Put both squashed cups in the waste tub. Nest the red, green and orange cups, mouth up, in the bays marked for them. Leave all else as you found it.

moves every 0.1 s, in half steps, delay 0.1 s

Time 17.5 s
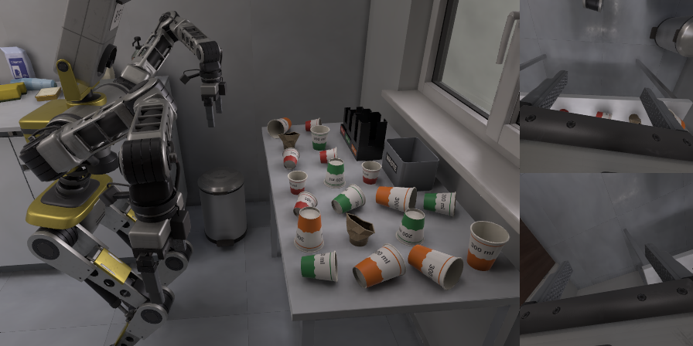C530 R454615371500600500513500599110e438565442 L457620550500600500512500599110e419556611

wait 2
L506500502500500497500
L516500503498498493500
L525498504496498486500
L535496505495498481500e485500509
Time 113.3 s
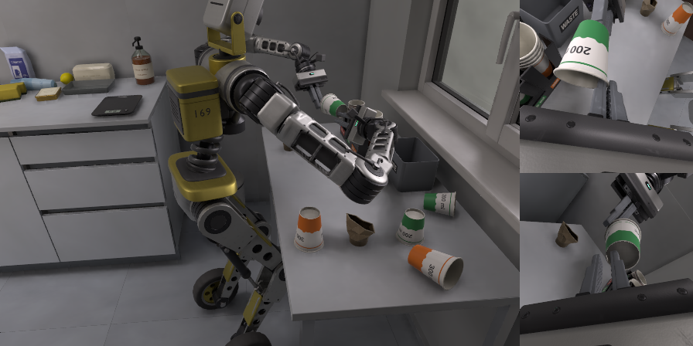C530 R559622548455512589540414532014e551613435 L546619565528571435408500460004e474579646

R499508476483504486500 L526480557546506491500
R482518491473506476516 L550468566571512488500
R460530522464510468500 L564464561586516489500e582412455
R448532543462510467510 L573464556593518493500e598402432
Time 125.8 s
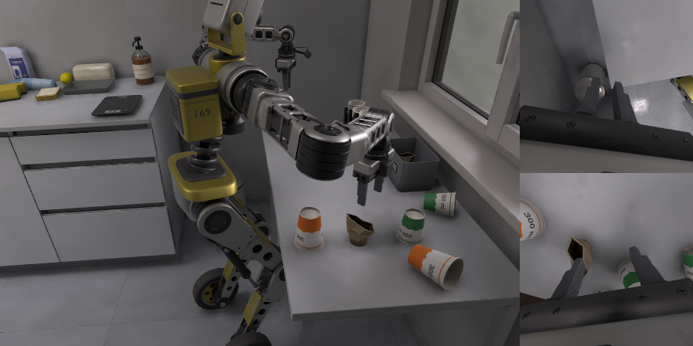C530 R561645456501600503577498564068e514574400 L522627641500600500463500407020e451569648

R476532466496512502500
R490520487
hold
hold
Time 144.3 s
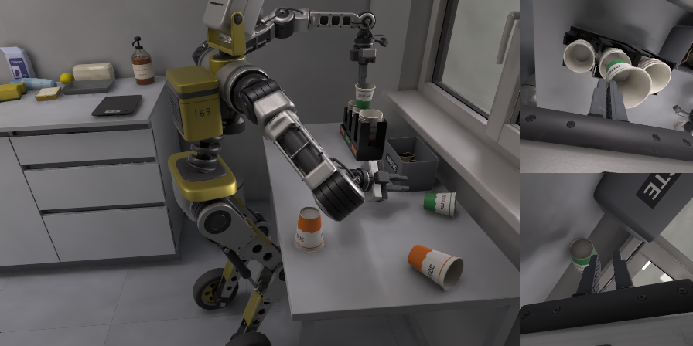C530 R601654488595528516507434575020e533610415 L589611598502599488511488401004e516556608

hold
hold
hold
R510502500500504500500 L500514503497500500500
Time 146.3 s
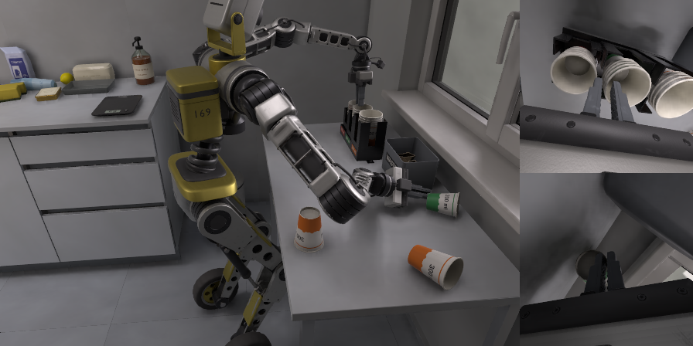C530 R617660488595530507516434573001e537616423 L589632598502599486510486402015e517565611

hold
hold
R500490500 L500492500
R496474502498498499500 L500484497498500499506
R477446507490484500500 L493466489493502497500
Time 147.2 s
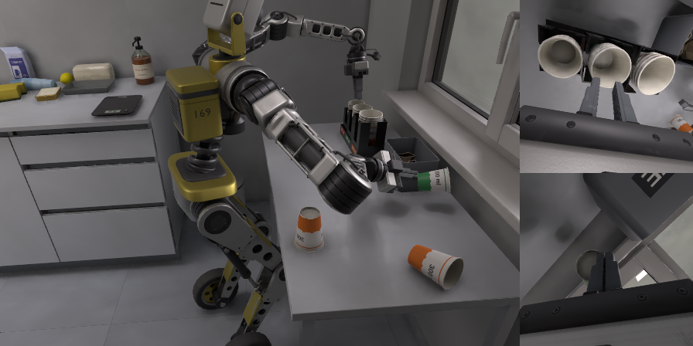C530 R604644491591531527492449586001e536603414 L585622592508595471505470405021e511560617

R398438544453424475500 L454476435452512477500
R406442550455424467500 L453480434453510475500
R416446553460424460500 L453482431453510475500e438536555
R428450558465424454500 L453484431454510474500
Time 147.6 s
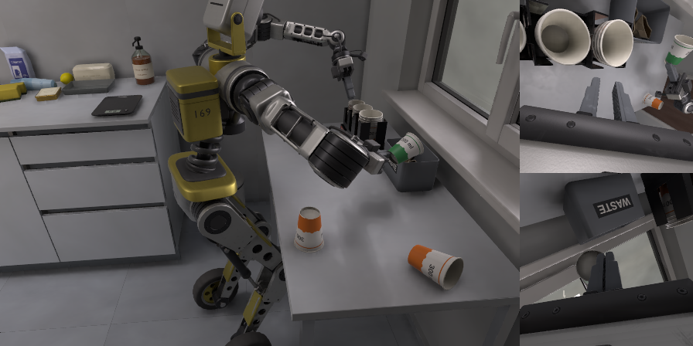C530 R581629502569528567433491574001e528578405 L573616576521574436487438423021e494565635

R440456559470426451500 L455486431454508474500
R455468553479438455500 L462490436459506475500
R469476545487450462500 L468492441463504478500
R480484538492462468500 L479496450474504484500
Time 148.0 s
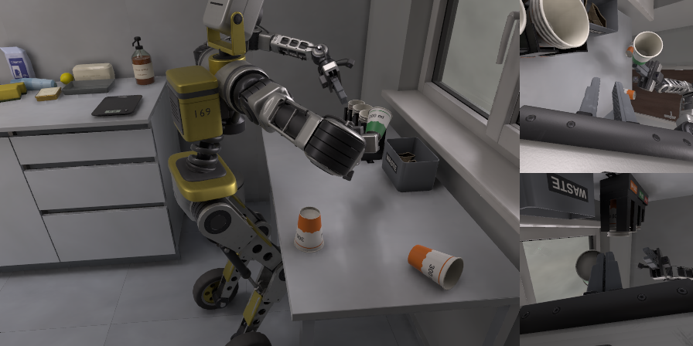C530 R571621514541523588410527535001e528576404 L565614562529547417471421445021e486578641

R488488531494470472500 L490502464485502490500
R492490527496474476500 L496504479
R491492524499476479500
R492496522501478480500
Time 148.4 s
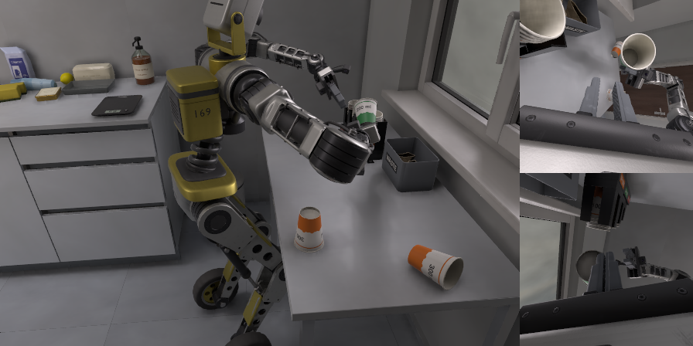C530 R569619519526519594412544515001e530581405 L564614557531540414467419451021e485582641

R493498525499478479500
R493508531501474473500
R493520538503466464500
R494532533504470470500
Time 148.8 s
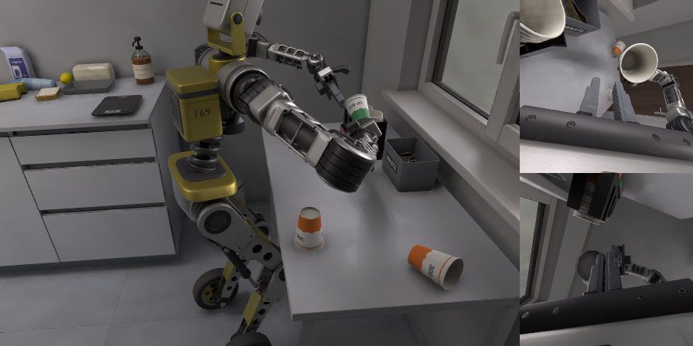C530 R568620525514515598419558502001e533586408 L563614557530540414467419451021e485582641

R497538520501482483500
R497530507501494493500
R499514502500498497500
hold
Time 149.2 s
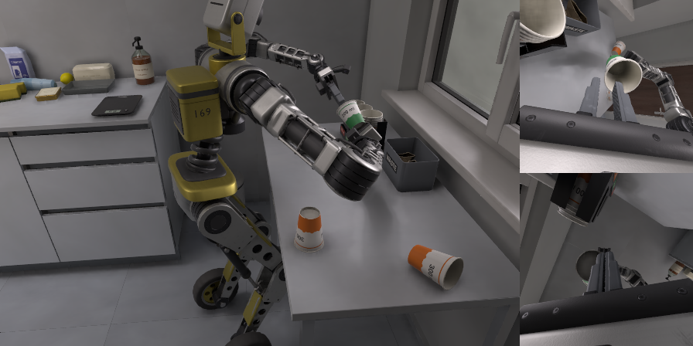C530 R567627529504513599427568494001e538594412 L564614557530540414467419451021e485582641

hold
L503506490
L505510478498500499500
L508516471
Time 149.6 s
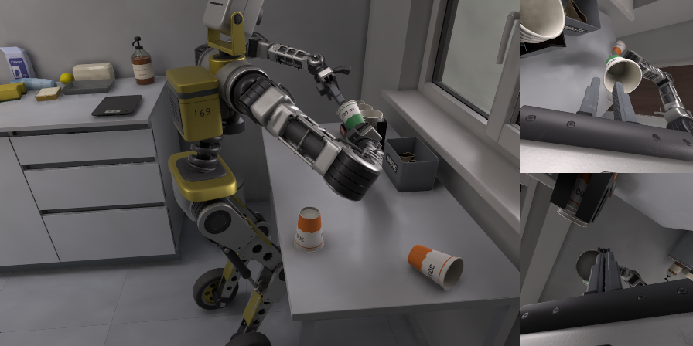C530 R567627529503513599427568493001e538594412 L564615555530540413467419451021e487582641

L509516469
L512516469
L511514470
L508510478
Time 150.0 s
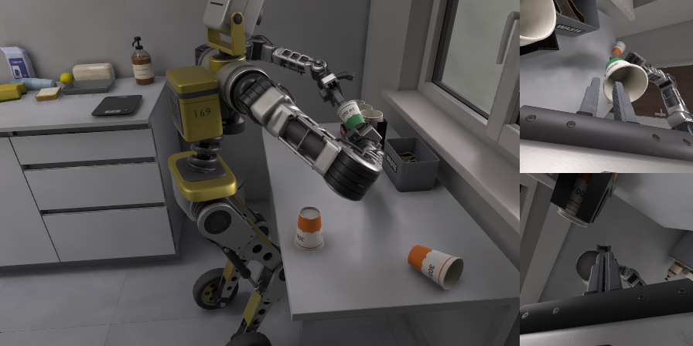C530 R567627529503513599427568493001e538594412 L566619548531539413467419452021e492584638

L504506485
hold
L503502497
hold
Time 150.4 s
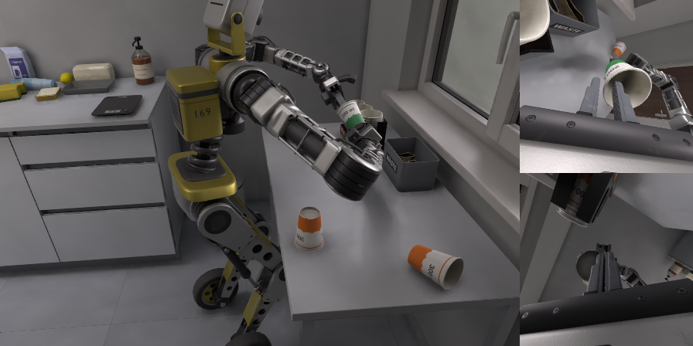C530 R567627529503513599427568493001e538594412 L567619547531539413467419452021e493584637

L500500500500500500480
hold
hold
L500500500
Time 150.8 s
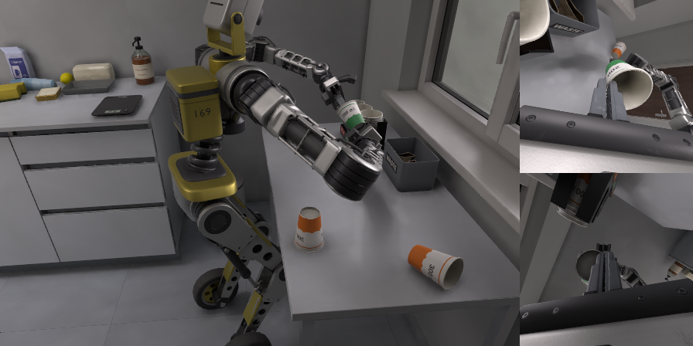C530 R567627529503513599427568493001e538594412 L567620546531539413467419452004e493585637

hold
hold
R500500500500500500513
hold
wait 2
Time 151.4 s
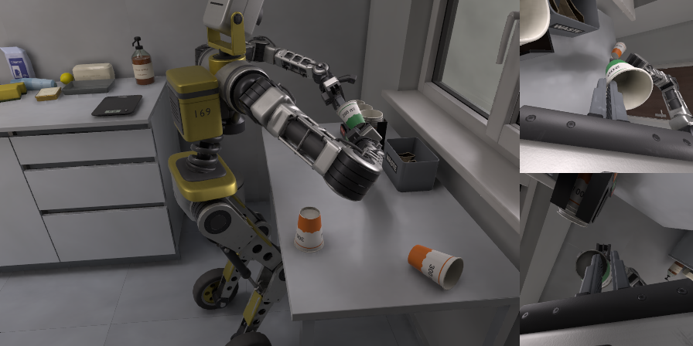C530 R567627529503513599427568493014e538594412 L567620546531539413467419452004e493585637

R499498494 L499496504
R498496483 L494492513
R498490460496502499500 L498474537508498506500
R500478433487502500500 L508452570523498516500
R505476417473504502506 L525444597540496527500
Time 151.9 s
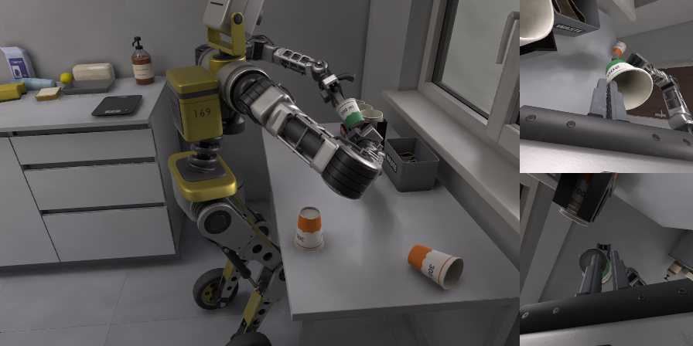C530 R567625523504516599427568492014e533586408 L567616552530544415470420448004e491577639

R508490417460504502500 L545456613556492535500
R510506421450506501500 L559470619566488540500e552388439
R514518422445508502500 L564480618568486539500e568408416
R515526417439510502500 L562488611566484535500
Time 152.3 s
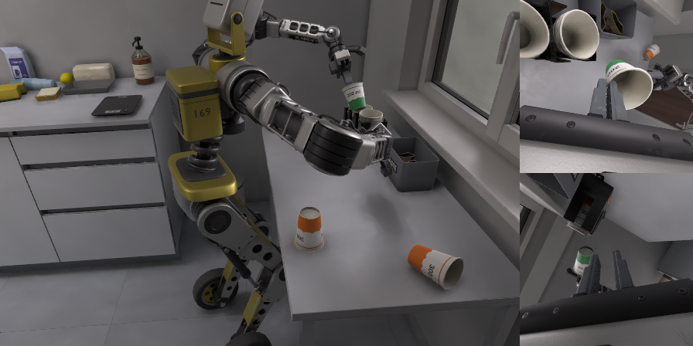C530 R568623507507540591426563478020e525573403 L575608573520575438489438422004e496559632

R514534412433510503500e482444503 L556498599563484530500
R515540404428512504500e494452508 L547506582552486524500
R518546391419514502500e510462513 L531516553536492516500
R520548383412514501500 L517522529521496509500
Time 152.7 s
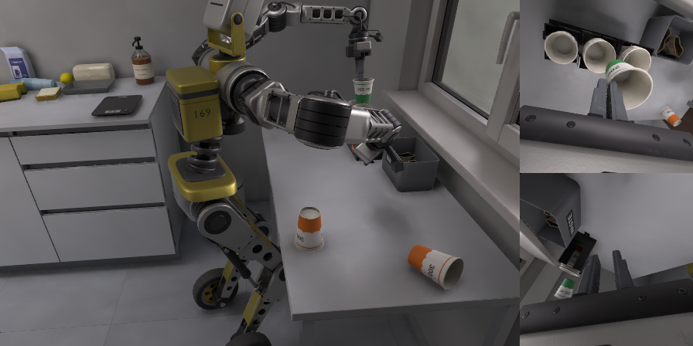C530 R571630488512578561423546456020e521561404 L587606594505597477509477403004e512552612

R520548380411514503500 L508516512510498503500
R519546387416514502500 L503506503504500501500
R516536410434512499500
R511528432452510500500e512650497
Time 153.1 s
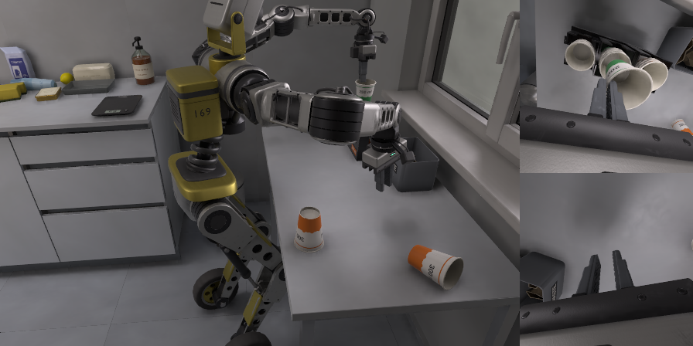C530 R575640464514599502418512445020e529564406 L589609598502599488512487401004e516554607

R507524444459508500500e505652507
R506524448460506502500e507614516
R507530437452506502500e514580524
R509542415439510502500e518556525
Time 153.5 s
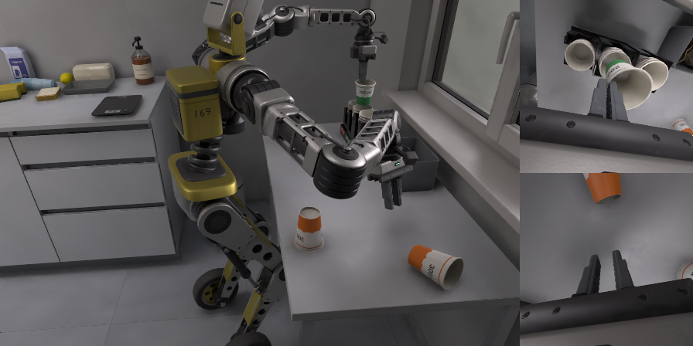C530 R578645450514594469414496449020e531591407 L589609598502599488511488401004e516554607

R511544416442508502500e519534521
R508536439460504502500e513516513
R503522467482502501500e506504505
R500510487
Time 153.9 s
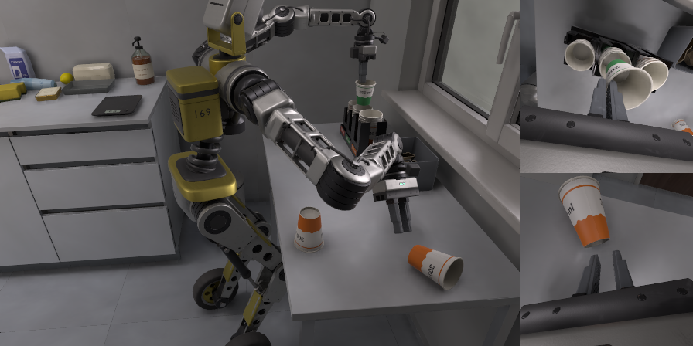C530 R580653433510575435411477460020e534598411 L589609598502599488511487401004e516554607

hold
hold
hold
R498508496 L502514501498500499500
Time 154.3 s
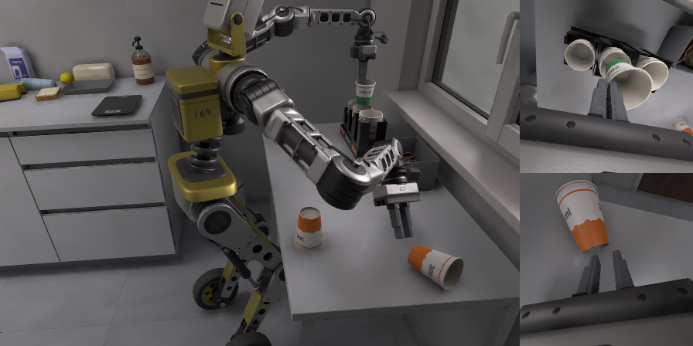C530 R580654433510574434411477460020e534598411 L589609598502599488511487401004e516554607

R496516489499498502500 L502530501496500499500
R497520482 L500544500496502499500
R499522482 L500548500
R501524480 L502548501
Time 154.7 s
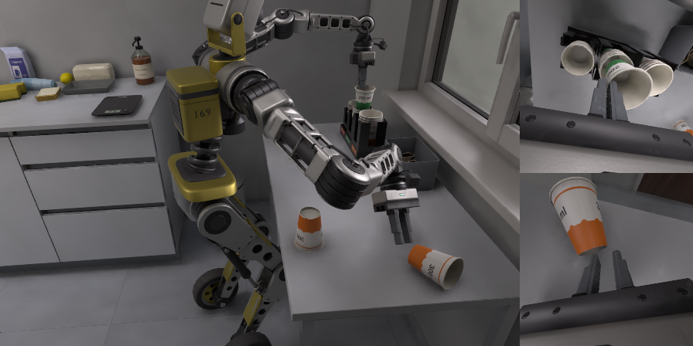C530 R579658429510574434412476460020e533597410 L589617598502599485510485402004e516558609

R502524478 L500550500
R502520481 L500546500
R503518484 L500540500
R502512488 L500528500
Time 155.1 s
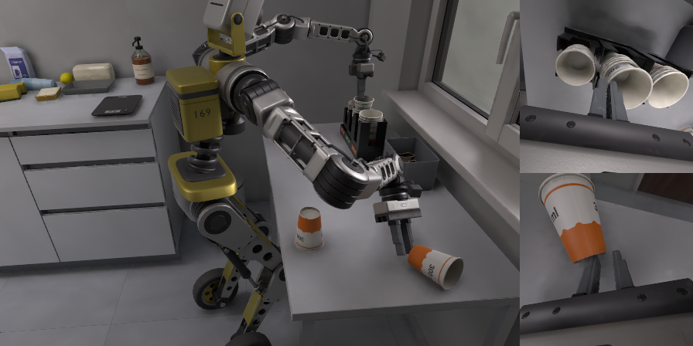C530 R580662426510574434412476460020e532596409 L589626598502599485510485402004e516561610

R501508493 L500518500
R500504497 L500508500
L500504500
hold
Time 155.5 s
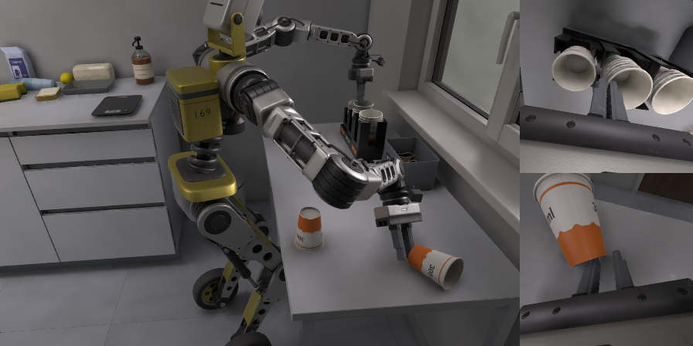C530 R580664424510574434412476460020e532596409 L589629598502599485510485402004e517563610

R500500500501500498480 L499500502500500500510
hold
R501500498 L502500501
R500504500
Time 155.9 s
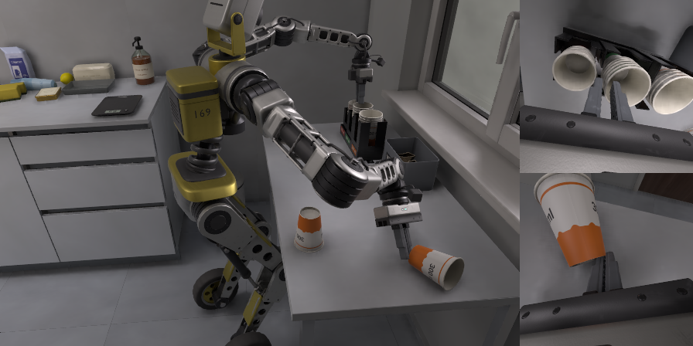C530 R580663424511574434411477460001e532596409 L589629598502599485510485402014e517563610

hold
R500504500499498502500
hold
hold
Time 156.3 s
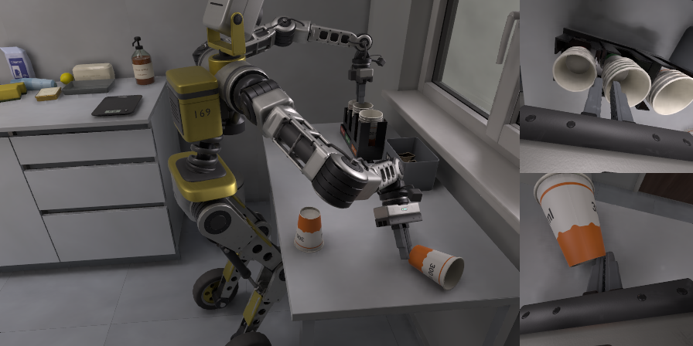C530 R580663424511574433412476459001e532596409 L589629599502599485510485402014e517564610

R500494500 L500492500
R500478503 L497480497496500499506
R498446519507492508500 L481462492480502499500
R495424542515482517500 L460448486463506501500
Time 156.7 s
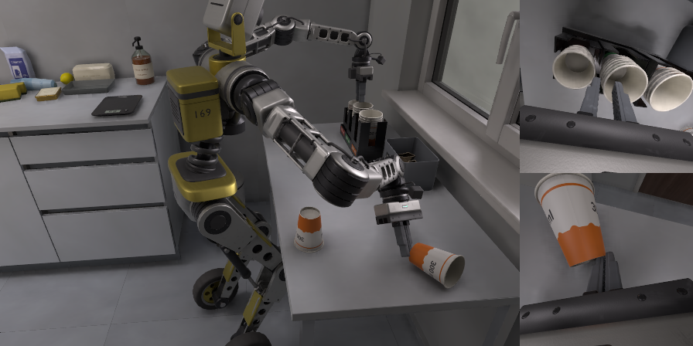C530 R580658426511575435413475457001e532593408 L588625597502598479510479403020e515562613

R491424575527466527500 L439454480445508502500
R487440602537452534500 L429468474432510502500e438524581
R483456617541442535500 L424478470426510500500e435540578
R484466623543436532500 L424480467424508498500
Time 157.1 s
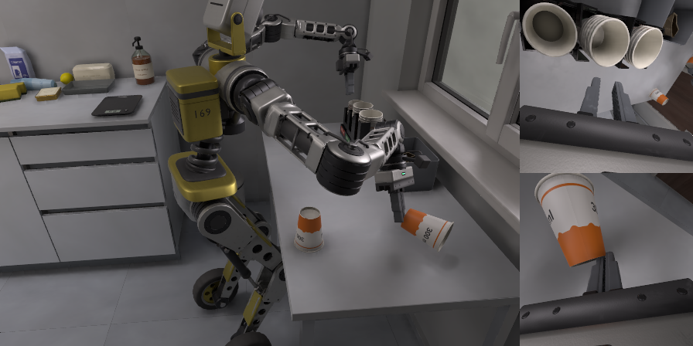C530 R577644446509591459439472426001e533588408 L573617592499579438504438421020e502565629

R485474624544432528500 L425484466428508496500
R485476624547432522500 L432488466436506497500
R484478623547430515500 L453494470453504498500
R482478624547430509500 L474500474473504499500
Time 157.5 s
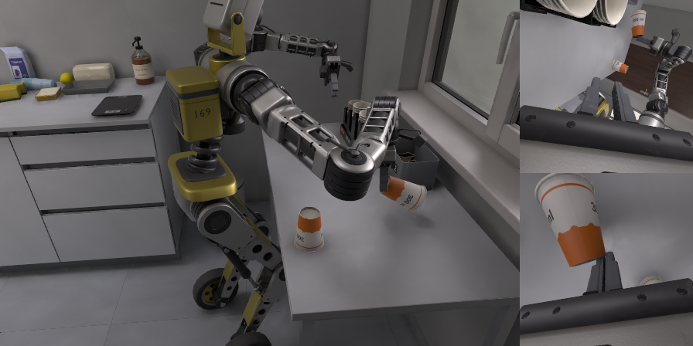C530 R574639469506599490481491402001e536593411 L561615586498546411500411454020e492575638

R484482626547430502500 L490504484
R487482625548430495500 L497504495497500500500
R485480624548432488500
R482480624549434483500
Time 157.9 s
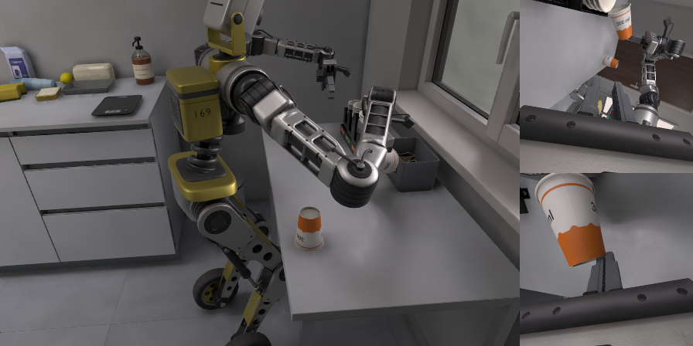C530 R571635495501596527533525409001e541602417 L558615583497539408499408461020e489579639

R484482623552436477500
R484484623553440473500
R485484621553444466500
R485482618553448460500
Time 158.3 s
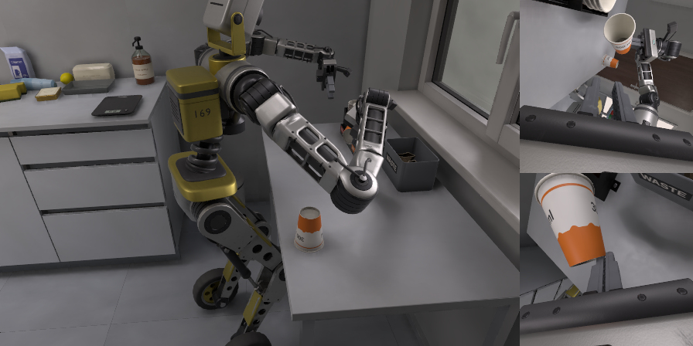C530 R566630525496577564578542454001e544615428 L558615583497539408499408461020e489579639

R485484611551454459500
R486486601545460459500
R491490575533474468500
R494496546522486479500
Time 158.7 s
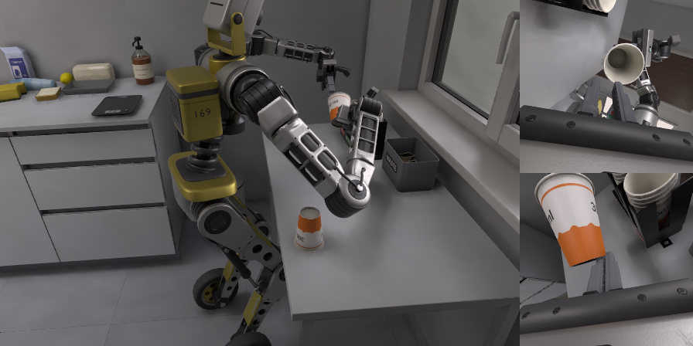C530 R563627545493556583595528489001e543624436 L558615583497539408499408461020e489579639

R498500519510494490500
R499502504
hold
hold
R500500500 L500504490502504501500
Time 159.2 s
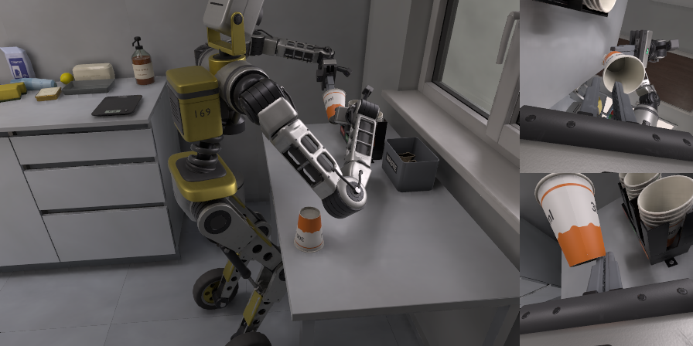C530 R563627549493551586597522495001e542627440 L558615583497539408499408461020e489579639

L503510480503506500500
L503516471503504500500
L501516470
L499514469500502500500
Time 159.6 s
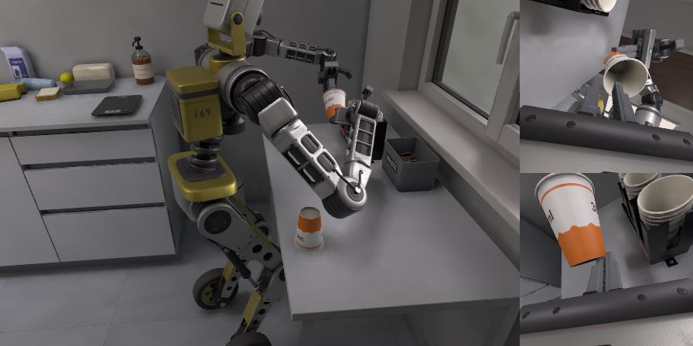C530 R563627549493551586597523495001e542627440 L559617580495541409498409459020e492580638

L498514470
L499510479
L499506489
L499502494
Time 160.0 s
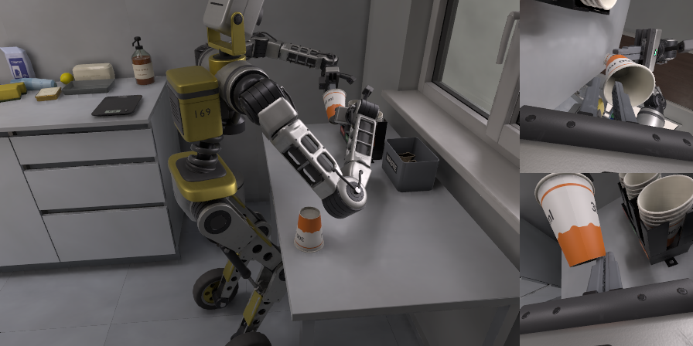C530 R563627549493551586597523495001e542627440 L559620574494541409497409459020e493581637

L500502497
hold
L500500500500500500480
hold
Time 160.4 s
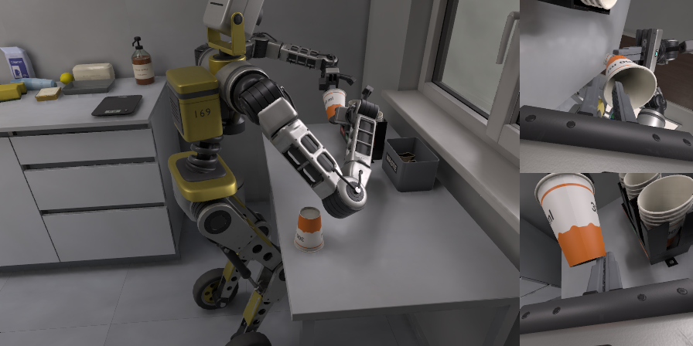C530 R563627549493551586597523495001e542627440 L559620573494541409497409459020e493581637

L501500498
hold
hold
hold
R500500500500500500513
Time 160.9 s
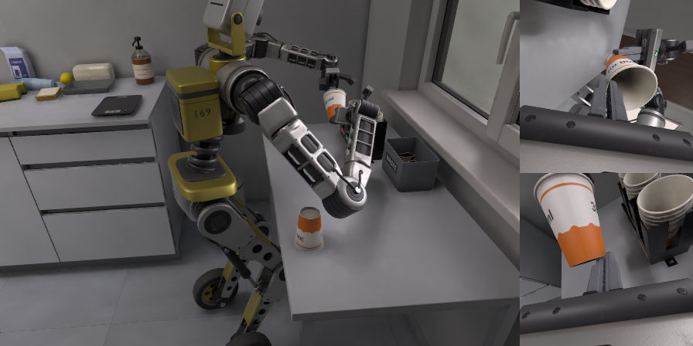C530 R563627549493551586597523495001e542627440 L559620573494541409497409459004e493581637

hold
hold
hold
R501496496 L499498504
R500492487 L498494509
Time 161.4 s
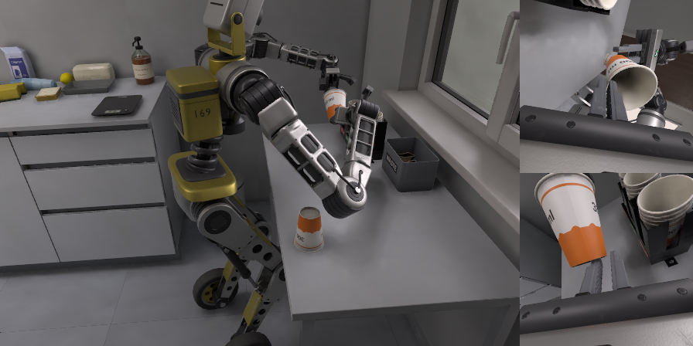C530 R563627549493551586597523495014e542627440 L559620573494541409497409459004e493581637

R499484463499502504500 L505482517504500501500
R497474431496508515500 L513464526510500500500
R489472402489520530506 L524452524521500499500e513450490
R477482384482532547500e453434398 L539450516534498499500e526430477
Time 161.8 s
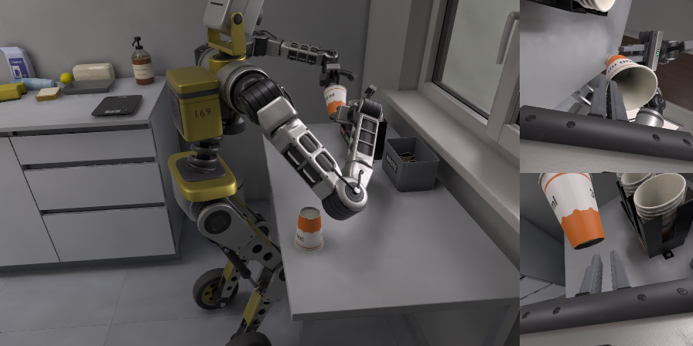C530 R563623541493551585596527492014e541623432 L560616576494544410498410456004e493578637

R472492388481538556500 L546456506544498499500
R471498405482536552500e444424422 L547466502545498498500
R474500420481534546500e444444439 L546472501542498498500
R475502426483534543500e439476461 L547476499542496498500
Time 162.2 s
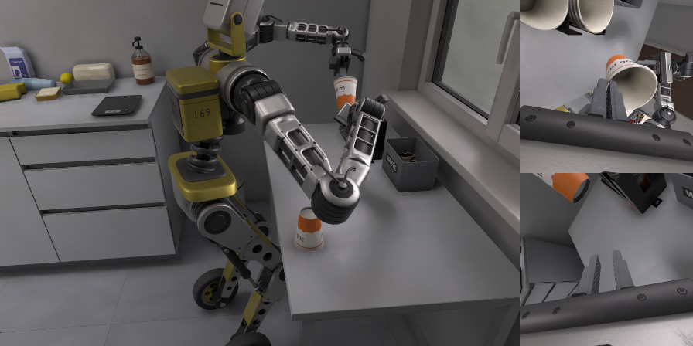C530 R557620516494561579572558461020e527605410 L570606579495570429497429430004e502561628

R475504426483536543500e433508477 L548480498544496499500
R469506417481542546500 L549480496547498499500
R468508403477552554500 L555480495549498496500
R464510392475560557500 L555486495549496496500
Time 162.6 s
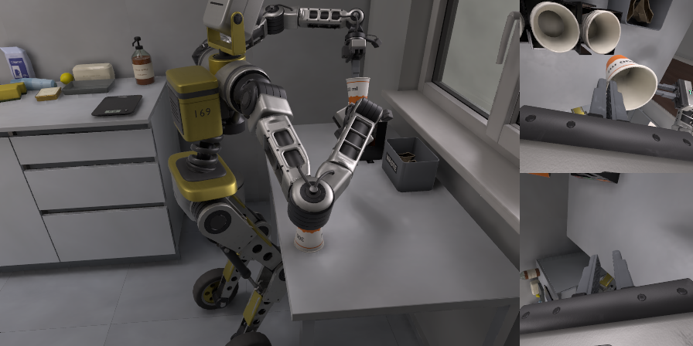C530 R551621499494569572536569437020e510610406 L580601578497590456499456410004e512552612

R461512389474564558500 L551492494548496498500
R460514391475566557500 L539500496538498497500
R461516392475568554500 L525506497524498496500
R460518393474570551500 L511510499511498499500
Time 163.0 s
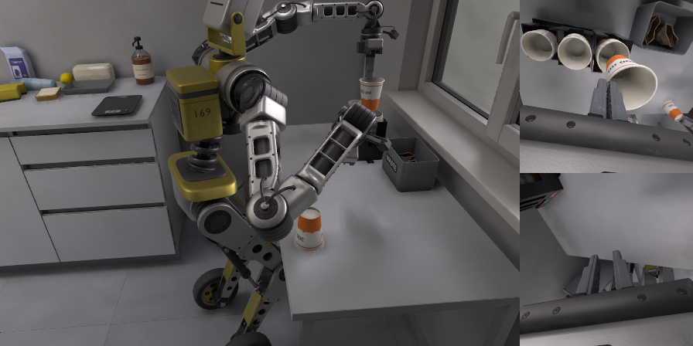C530 R544623479495578563482561423020e495614407 L589600577499599484500484401004e519550597

R459520395473574550500 L504506501
R459526401474574546500
R460532409476570540500
R468534431481556531500
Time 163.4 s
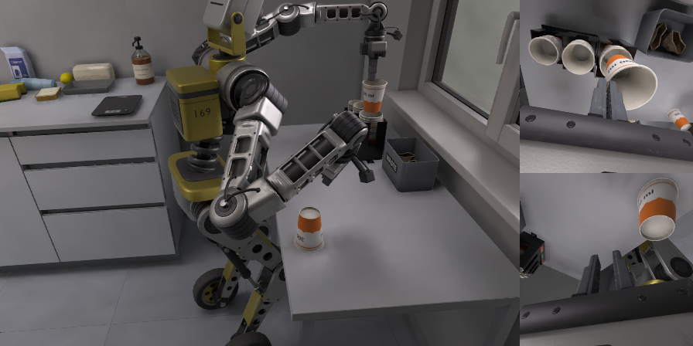C530 R535628455496588548423528443020e474613410 L591601577500599489501489401004e520551594

R478532460487538520500
R490524484494520511500
hold
hold
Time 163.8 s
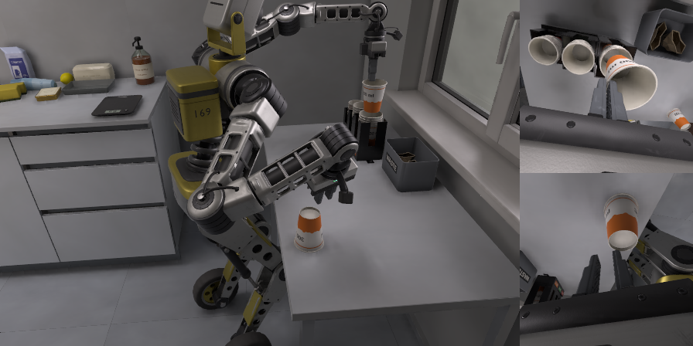C530 R531633447496591542409514461020e468612412 L591601577500599489501489401004e520551594

hold
R499504502 L497504500499494502500
R496510505 L496508499499488502500
R494514508 L496516499499490502500
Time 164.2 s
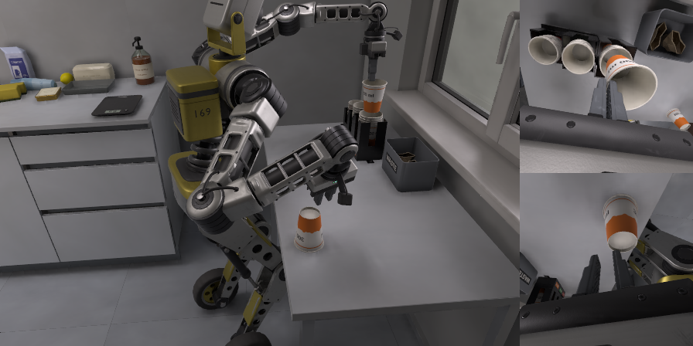C530 R531634447495591542409513462020e468612412 L591601577500599488503488401004e520551595

R495516509 L497524500499494502500
R495520509 L497536500
R497520510 L500544500500498500500
R498520509 L500550500500498500500
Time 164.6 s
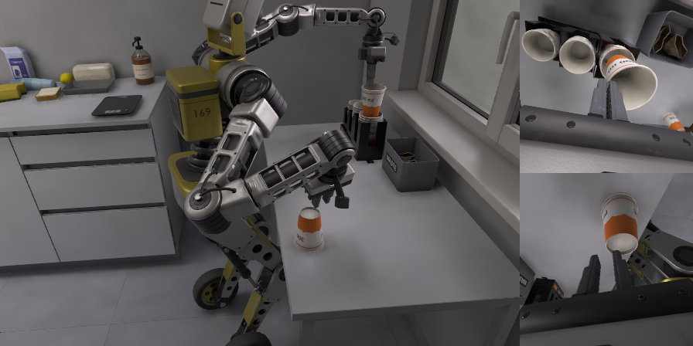C530 R529638449495591542409513462020e465613415 L590608577499599488508488401004e519553598

R498520509 L500552500
R498518509 L500552500
R500518510 L500550500
R499516507 L500544500
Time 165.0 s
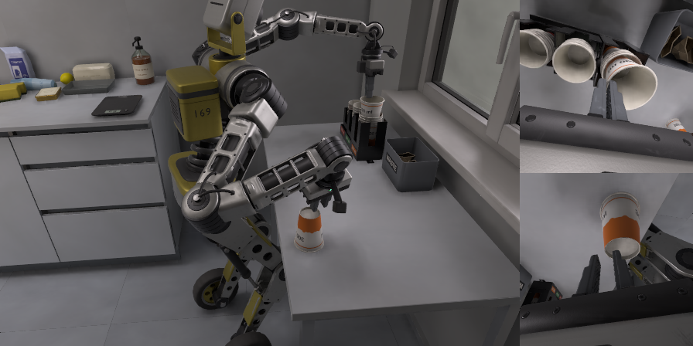C530 R529641451495591542409513462020e464614416 L590617577499599488509488401004e520556599

R499512504499500502500 L500538500
R500508503 L500526500
L500516500
R500502500 L500506500
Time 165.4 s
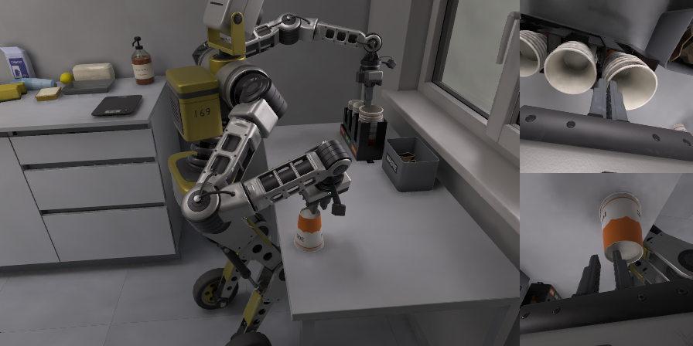C530 R529644452495591542409512462020e464615416 L590626577499599487509488401004e521560600

R499502502 L500502500
hold
hold
R500500500500500500480 L500500500500500500510
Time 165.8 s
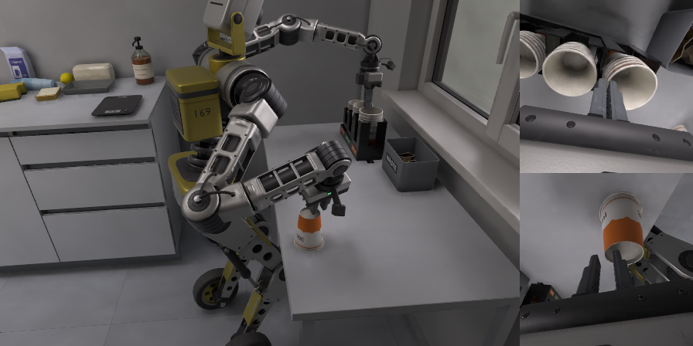C530 R529645453495591542409512462020e464615416 L590626577500599488509488401004e521560600

hold
hold
R502502501
hold
